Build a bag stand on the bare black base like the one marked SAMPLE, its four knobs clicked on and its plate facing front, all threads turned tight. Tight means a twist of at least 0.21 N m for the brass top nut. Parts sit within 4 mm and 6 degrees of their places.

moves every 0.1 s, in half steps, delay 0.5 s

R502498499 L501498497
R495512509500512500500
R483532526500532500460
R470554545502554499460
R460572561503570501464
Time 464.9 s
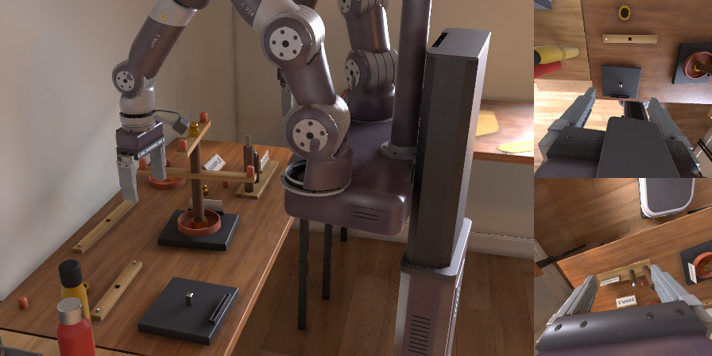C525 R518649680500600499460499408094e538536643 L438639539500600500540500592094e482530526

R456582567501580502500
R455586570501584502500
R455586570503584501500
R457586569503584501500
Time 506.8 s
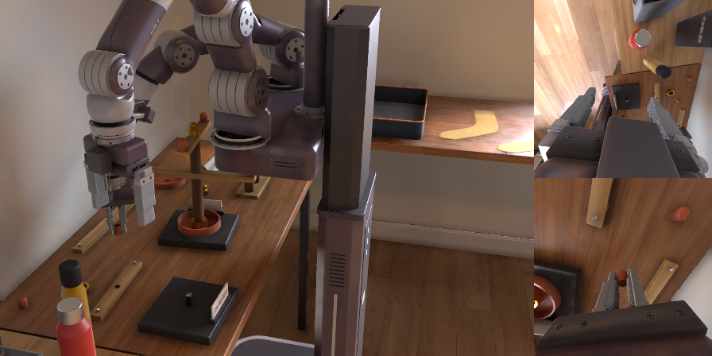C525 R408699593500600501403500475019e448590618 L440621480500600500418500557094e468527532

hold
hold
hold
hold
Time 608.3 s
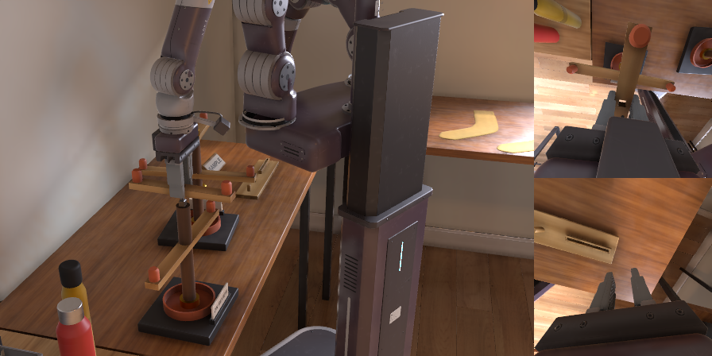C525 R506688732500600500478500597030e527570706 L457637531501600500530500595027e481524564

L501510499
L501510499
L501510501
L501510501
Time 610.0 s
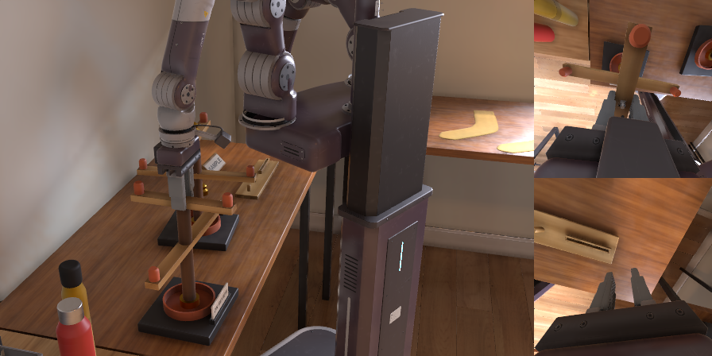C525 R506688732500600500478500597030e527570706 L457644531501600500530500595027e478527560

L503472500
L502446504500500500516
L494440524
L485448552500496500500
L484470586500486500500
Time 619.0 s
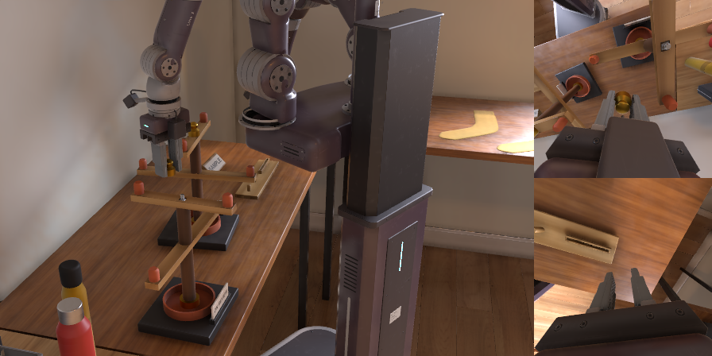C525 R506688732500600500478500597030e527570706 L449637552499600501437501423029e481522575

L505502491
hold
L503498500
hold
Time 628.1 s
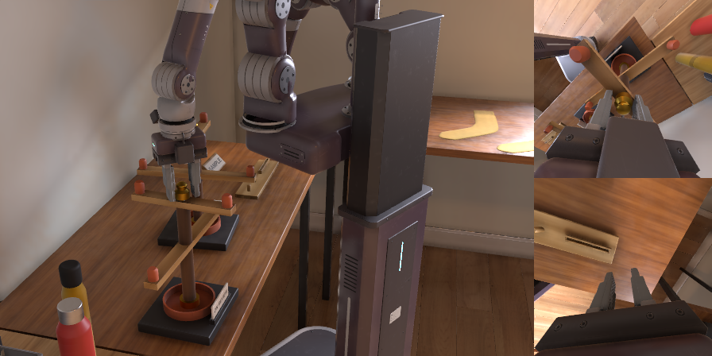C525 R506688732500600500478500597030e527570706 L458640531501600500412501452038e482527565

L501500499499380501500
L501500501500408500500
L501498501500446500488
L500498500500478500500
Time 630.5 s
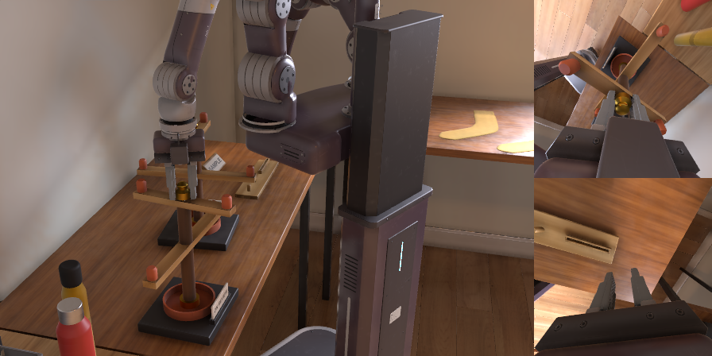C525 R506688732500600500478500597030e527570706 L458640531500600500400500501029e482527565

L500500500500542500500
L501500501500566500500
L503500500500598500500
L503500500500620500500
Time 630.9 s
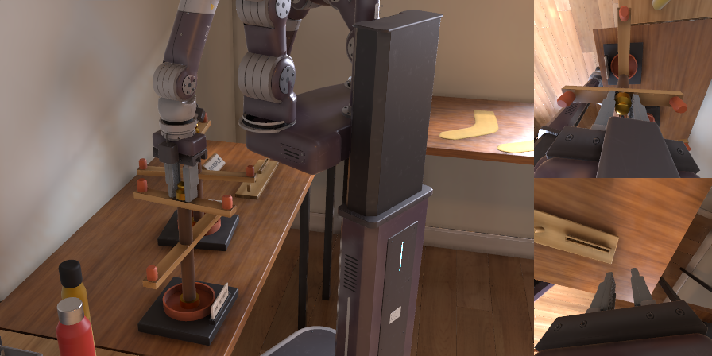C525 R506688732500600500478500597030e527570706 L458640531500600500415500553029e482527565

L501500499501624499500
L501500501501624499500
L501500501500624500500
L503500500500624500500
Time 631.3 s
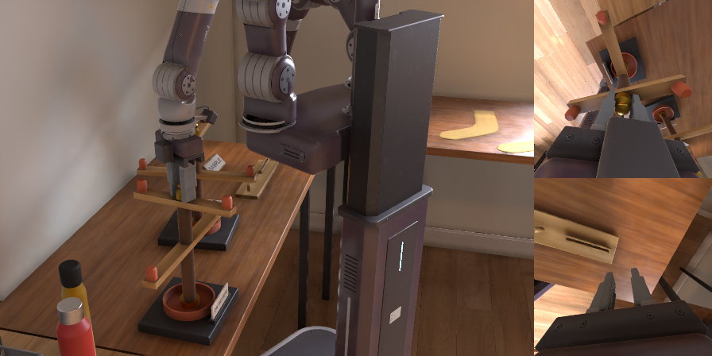C525 R506688732500600500478500597030e527570706 L458640531500600500440500580029e482527565

L503500500501624499500
L503500500501624499500
L503500500501622499500
L503500500501598499500
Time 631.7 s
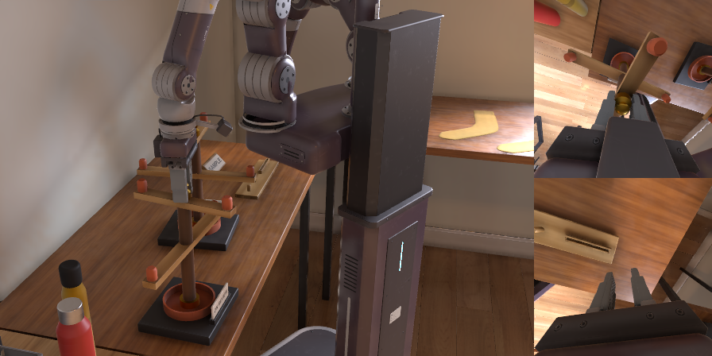C525 R506688732500600500478500597030e527570706 L458640531501600500522500597029e482527565

L503500500500566500500
L503500500500546500500
L501500499500542500500
L501500499501542499500
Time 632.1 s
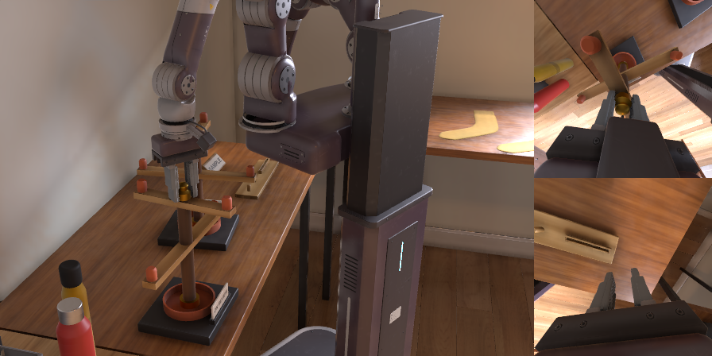C525 R506688732500600500478500597030e527570706 L458640531501600499590500544029e482527565

L501500499501540499500
L503500500500526500500
L503500500500512500500
hold
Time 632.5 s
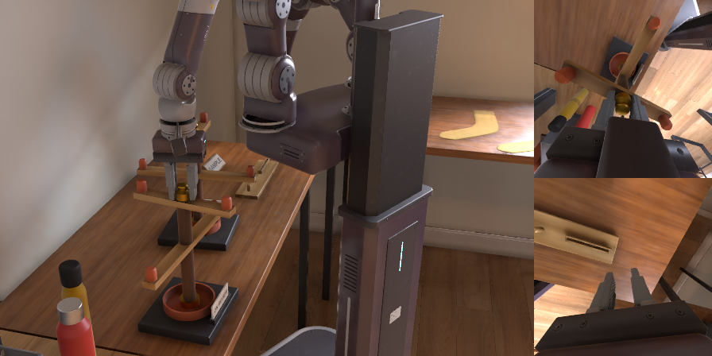C525 R506688732500600500478500597030e527570706 L458640532500600499600500490029e482527565

hold
L501500501500498500510
L501500501500498500509
L503500500500500500500
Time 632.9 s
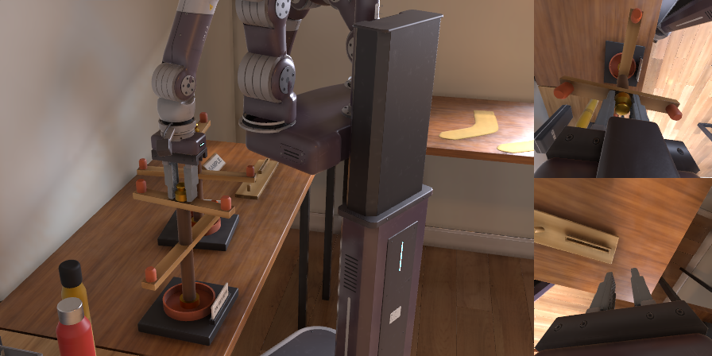C525 R506688732500600500478500597030e527570706 L458640531501600500594499465029e482527565

hold
L501498499500498500500
L501498499500460500500
L500498500500414500500
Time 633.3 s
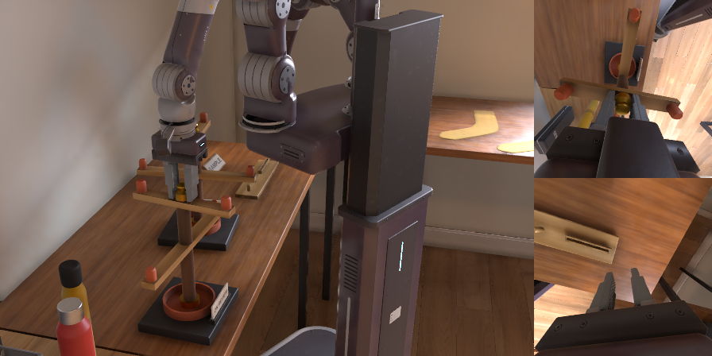C525 R506688732500600500478500597030e527570706 L458640531500600500593499464031e482527565

L501498501500386500500
L503498500500380500500
L503500500500378500500
L503500500500376500500
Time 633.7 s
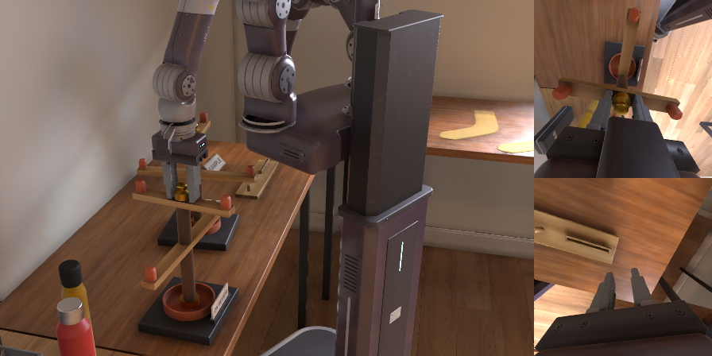C525 R506688732500600500478500597030e527570706 L458640531501600500593499464038e482527565

L501498501500378500500
L500498500500378500500
L501498499499380499500
L503498500499378499500
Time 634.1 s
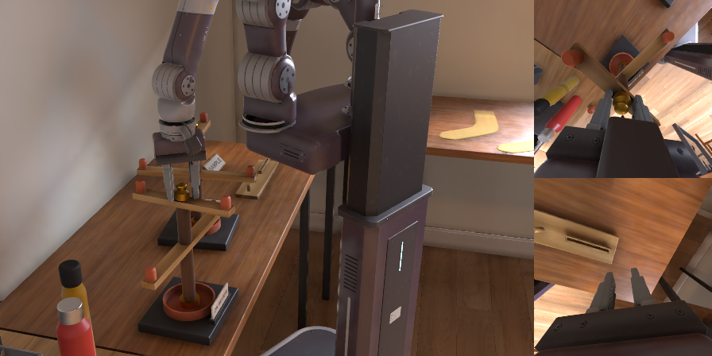C525 R506688732500600500478500597030e527570706 L458640531501600500594499534038e482527565

L503498500499376501500
L501498501499378501500
L501498501500378500500
L501498499500380500500
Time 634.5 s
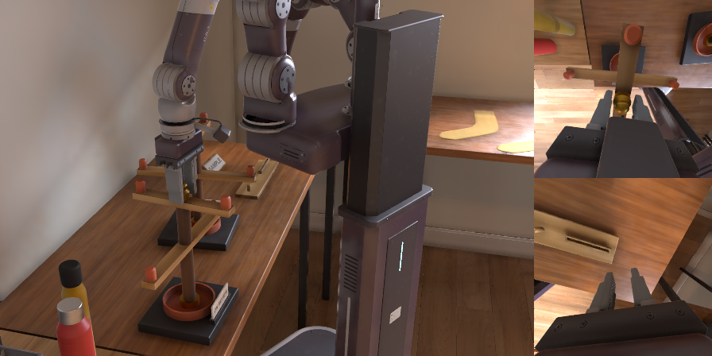C525 R506688732500600500478500597030e527570706 L458640531500600500533500594038e482527565

L501500499500378500500
L503500500500376500500
L501498501499378501500
L501498501499378501500
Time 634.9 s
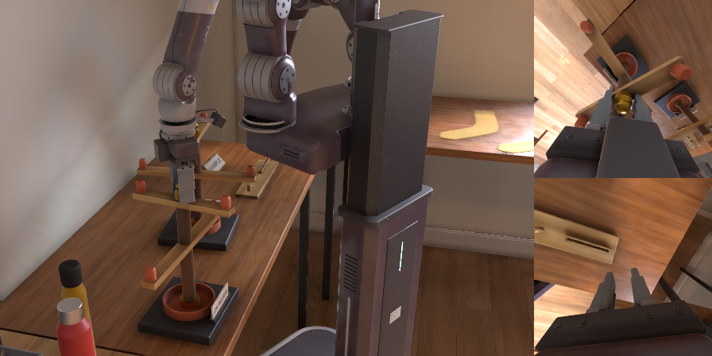C525 R506688732500600500478500597030e527570706 L458640531500600499448501586038e482527565

L503498500500378500500
L503498500500378500500
L501498499499378501500
L500498500499380501500
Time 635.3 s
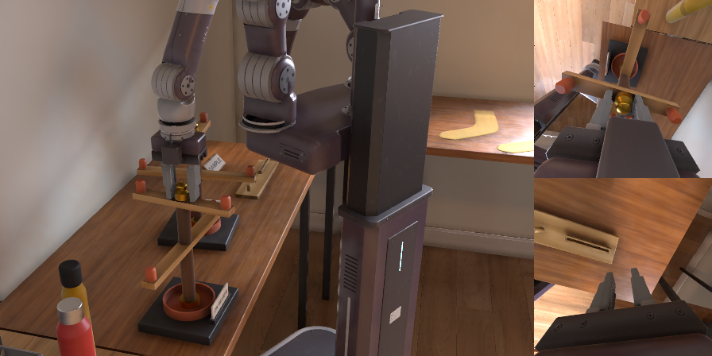C525 R506688732500600500478500597030e527570706 L458640531501600500401501516038e482527565

L501500501500378500500
L503500500500376500500
L503498500500380500500
L501498499499382501500
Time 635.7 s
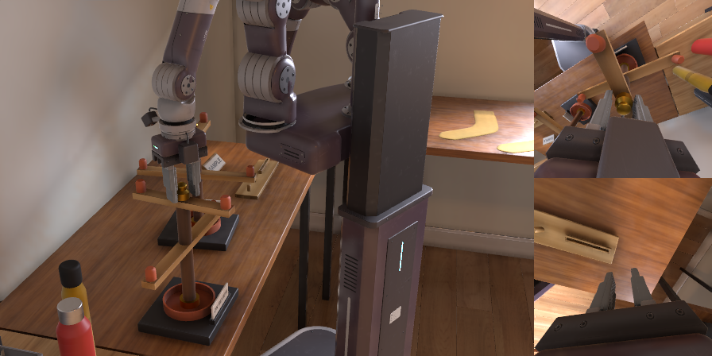C525 R506688732500600500478500597030e527570706 L458640531501600500425501434038e482527565

L500498500499410501500
L501498501500448500488
L503498500500478500500
hold
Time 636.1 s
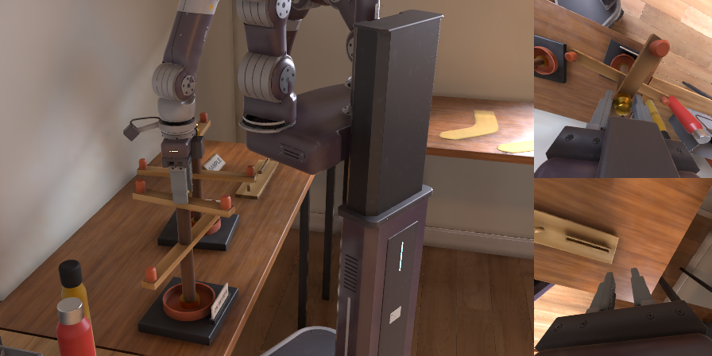C525 R506688732500600500478500597030e527570706 L458640531501600500503500400038e482527565

hold
L501500501500504500500
L501500501500540500496
L503500500500586500500
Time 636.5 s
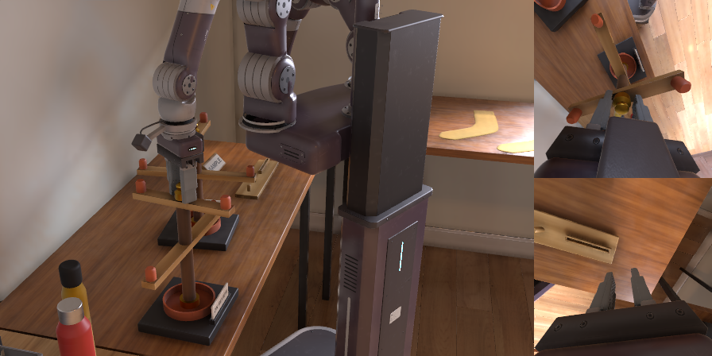C525 R506688732500600500478500597030e527570706 L458640531500600500562500422030e482527565

L501500499501616499500
L501500499501624499500
L501500501500624500500
L501500501500624500500
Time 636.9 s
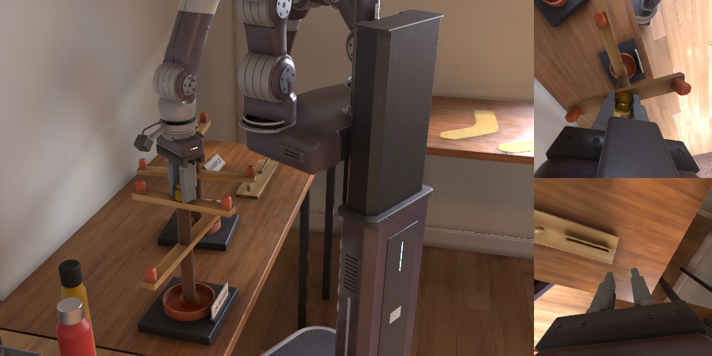C525 R506688732500600500478500597030e527570706 L458640531500600500564500423029e482527565

L503500500501624499500
L503502500503626500500
L503502500503624500500
L501500501501624499500
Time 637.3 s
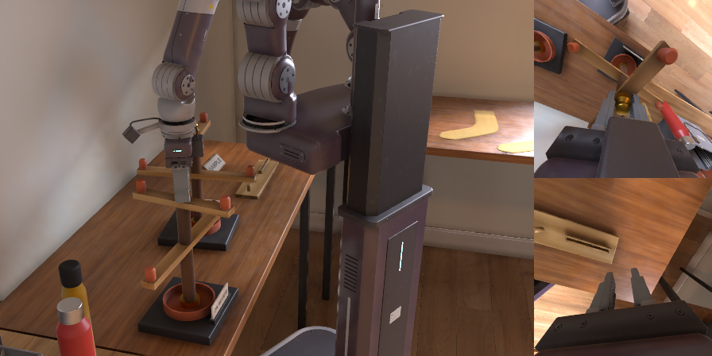C525 R506688732500600500478500597030e527570706 L458640531501600500497500400029e482527565

L501500501501624499500
L503502500501624499500
L503502500501624499500
L504500501500624500500
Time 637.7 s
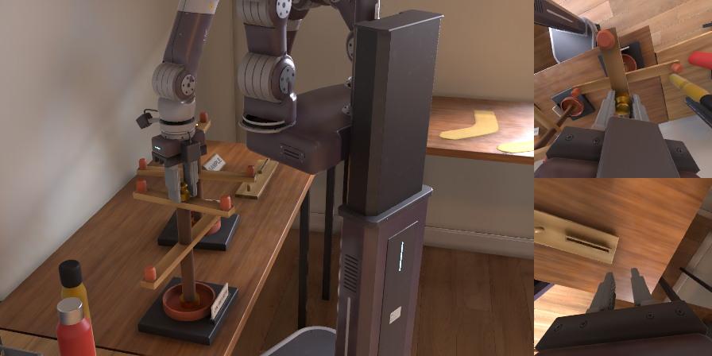C525 R506688732500600500478500597030e527570706 L458640531500600499420500439029e482527565

L503500500500624500500
L503502500500624500500
L503502500501624499500
L503502500501624499500
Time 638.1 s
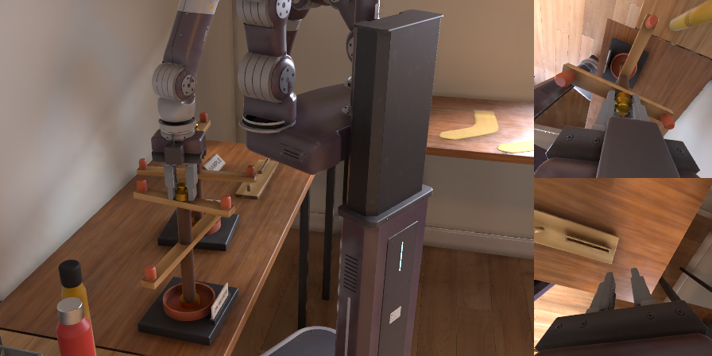C525 R506688732500600500478500597030e527570706 L457640531500600500403500524029e482527565

L503502500500624500500
L501502501500626500500
L501502501500624500500
L503502500501624499500
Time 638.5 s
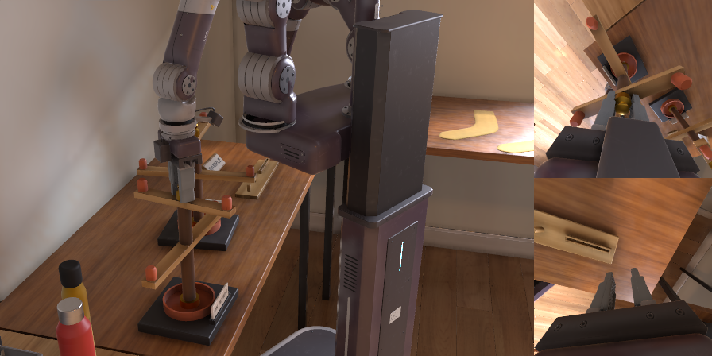C525 R506688732500600500478500597030e527570706 L458640531500600500458500591029e482527565

L503500500501626499500
L501500499501626499500
L501500499500626500500
L503500500501622501500
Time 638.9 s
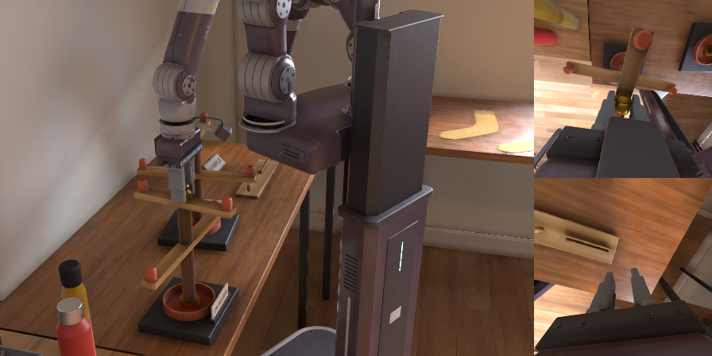C525 R506688732500600500478500597030e527570706 L458640531500600500544500590029e482527565

L503500500500584500500
L503500500500536500500
hold
hold
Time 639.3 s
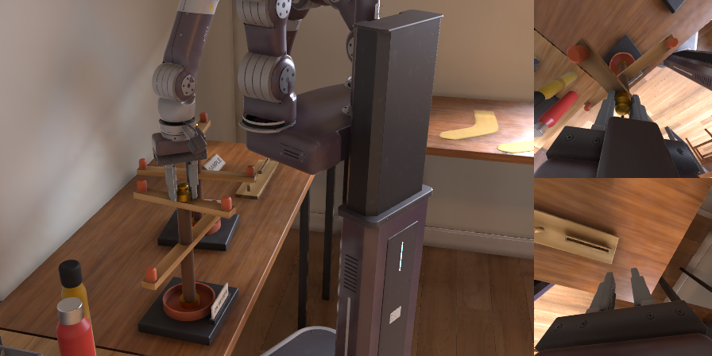C525 R506688732500600500478500597030e527570706 L458640531501600500597499522029e482527565

L501500499500500500510
L501500499500500500509
hold
hold
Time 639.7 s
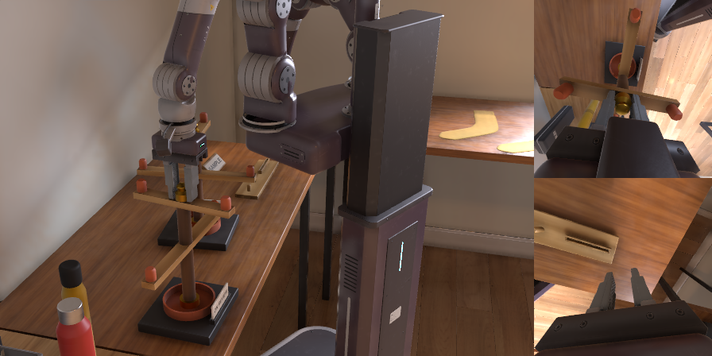C525 R506688732500600500478500597030e527570706 L458640531500600500593500463029e482527565

L501498501500496500500
L501498501500460500500
L503498500500414500500
L501500499500386500500
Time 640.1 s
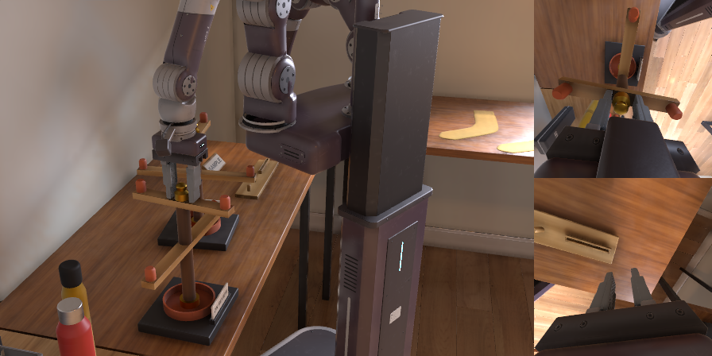C525 R506688732500600500478500597030e527570706 L458640531500600500593500463038e482527565

L501500499500378500500
L501498501500376500500
L501498501500376500500
L503498500500378500500
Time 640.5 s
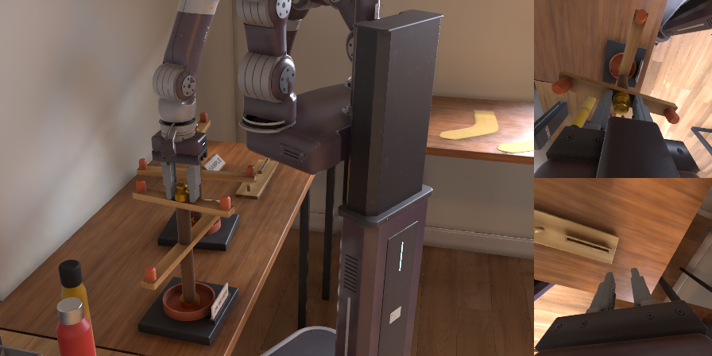C525 R506688732500600500478500597030e527570706 L458640532500600500598500481038e482527565

L503498500500378500500
L501498499500378500500
L500500500500378500500
L501500501500378500500
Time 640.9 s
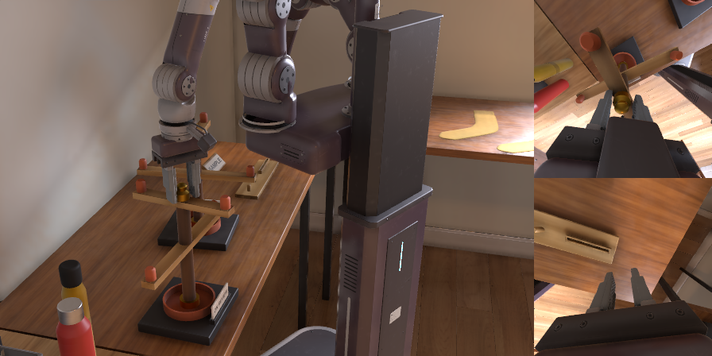C525 R506688732500600500478500597030e527570706 L458640531500600500578500563038e482527565

L503498500500378500500
L503498500500376500500
L503498500500378500500
L501498501500378500500
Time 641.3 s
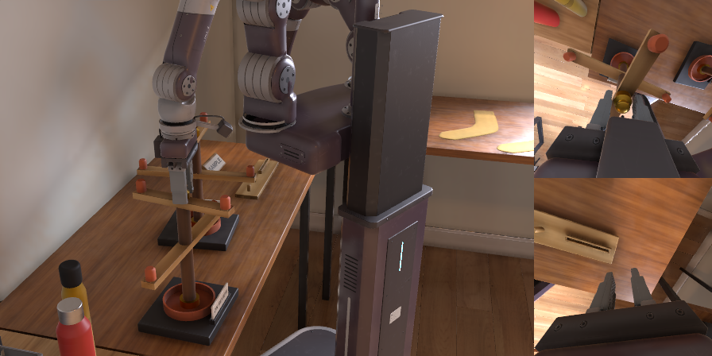C525 R506688732500600500478500597030e527570706 L458640531500600500502500600038e482527565

L500498500500376500500
L500498500500378500500
L503498500500378500500
L503498500497378500500
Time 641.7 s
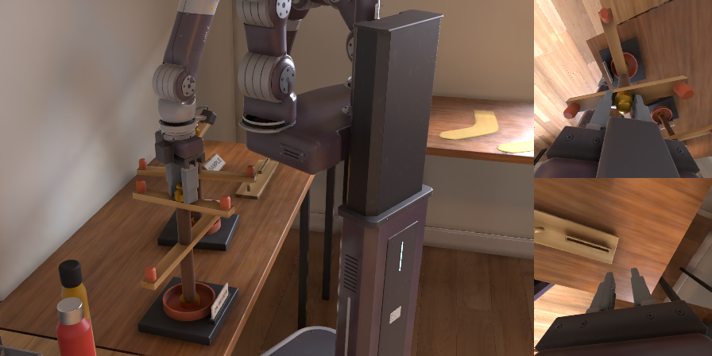C525 R506688732500600500478500597030e527570706 L458640531501600500424500565038e482527565

L503500500497378500500
L500500500500378500500
L501498499500376500500
L501498499500378500500
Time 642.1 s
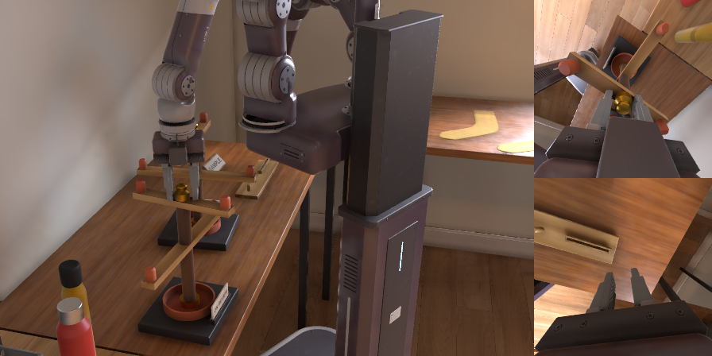C525 R506688732500600500478500597030e527570706 L458640532501600500401501483038e482527565

L503498500499378501500
L501498501499378501500
L501498501500380500500
L503498500500410500500
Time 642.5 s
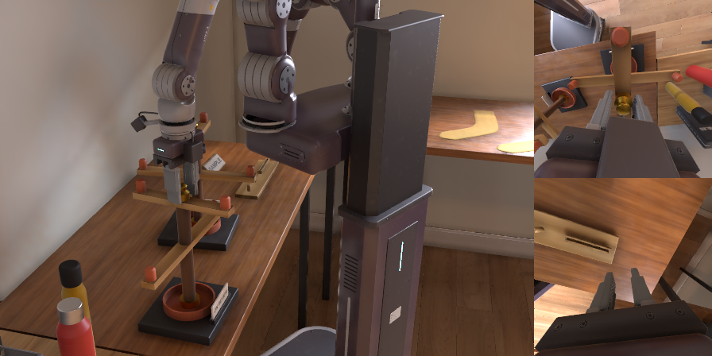C525 R506688732500600500478500597030e527570706 L458640531501600500450501413038e482527565

L501498499500446500488
L501500499500478500500
L501500501500494500500
hold
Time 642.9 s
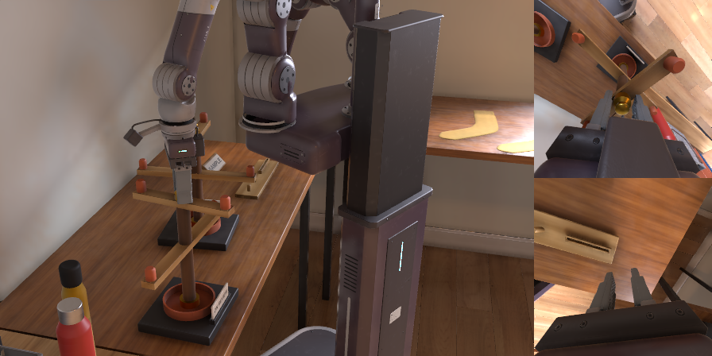C525 R506688732500600500478500597030e527570706 L458640531500600500535500406038e482527565

L503500500500504500500
L501500499500540500496
L501500499500588500500
L501502499500616500500
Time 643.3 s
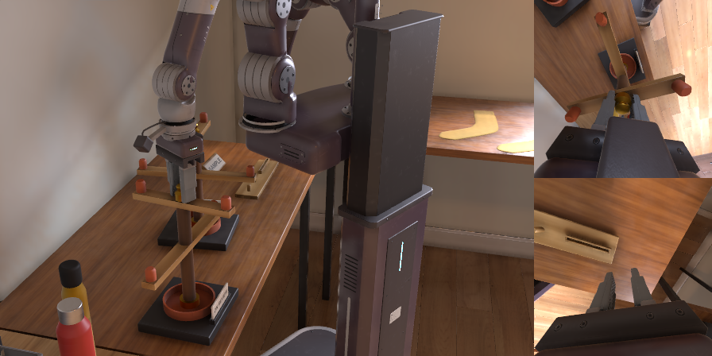C525 R506688732500600500478500597030e527570706 L458640531500600500565500424029e482527565

L503502500500622500500
L501502501500624500500
L501502501500624500500
L501502501501624499500
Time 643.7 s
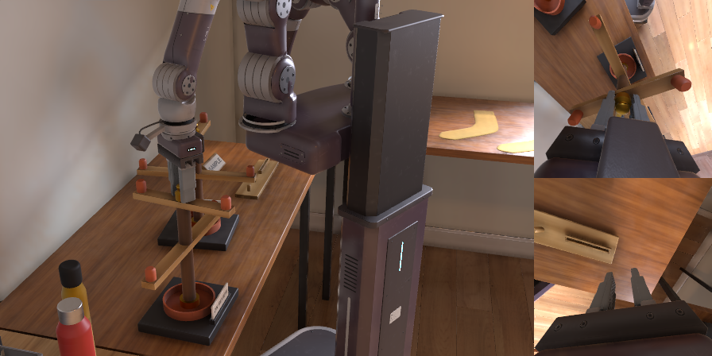C525 R506688732500600500478500597030e527570706 L458640531500600500550500413030e482527565

L503502500501624499500
L503502500501626499500
L503502500501624499500
L501502501501624499500
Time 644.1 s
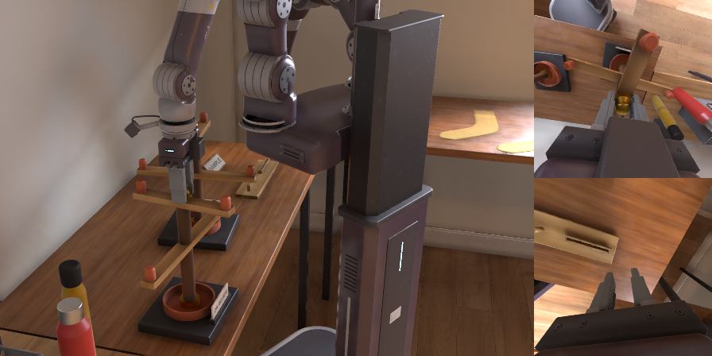C525 R506688732500600500478500597030e527570706 L458640531500600499465499406030e482527565

L504502501501624499500
L504502501501624499500
L504502501501624499500
L503502500501624499500
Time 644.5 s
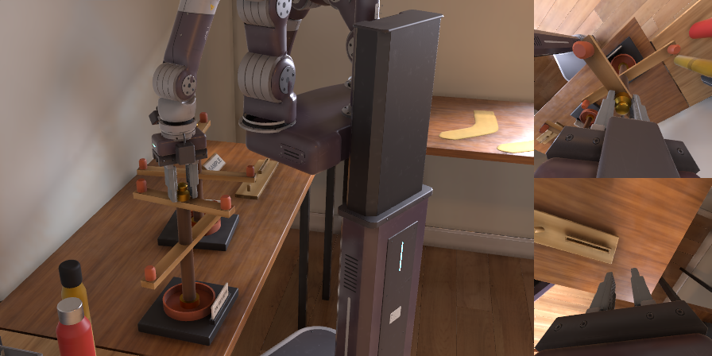C525 R506688732500600500478500597030e527570706 L457640531500600499405500469030e482527565

L503502500501624499500
L503502500501626499500
L503502500500626500500
L503502500500624500500
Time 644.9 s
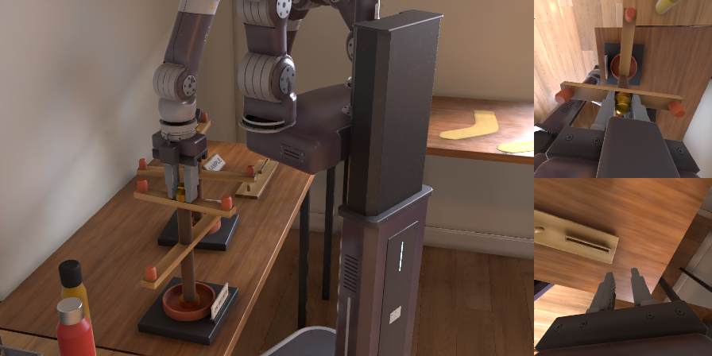C525 R506688732500600500478500597030e527570706 L458640531500600500416500554030e482527565

L501502501500624500500
L501502501500624500500
L503502500501624499500
L503502500501624499500
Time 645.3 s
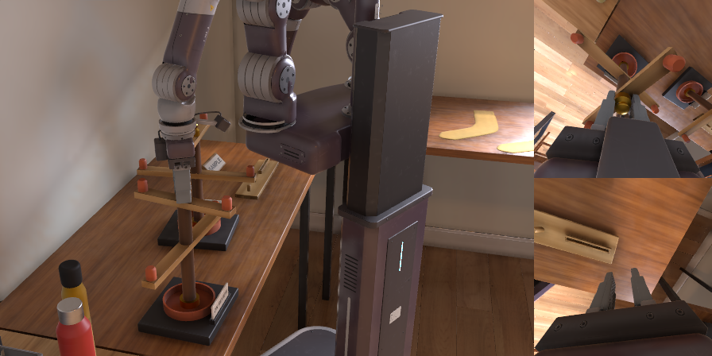C525 R506688732500600500478500597030e527570706 L458640531500600500490500599030e482527565

L503502500500624500500
L504500501500624500500
L503500500501620499500
L503500500501584499500
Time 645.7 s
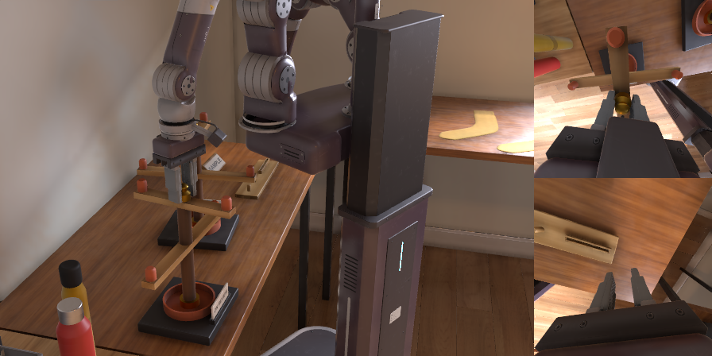C525 R506688732500600500478500597030e527570706 L457640531500600500571500571030e482527565

L503500500500536500500
L503500500500508500500
hold
L503500500500500500510
